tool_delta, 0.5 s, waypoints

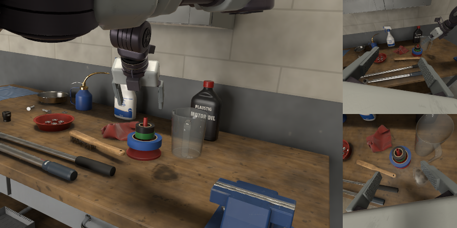R -72 194 781, 6 80 59, 100 -1 -10, 104. L -451 57 634, 56 21 80, 73 32 -60, 104. Camera 394, 2 28 96, 100 -7 0

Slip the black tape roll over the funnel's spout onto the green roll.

done
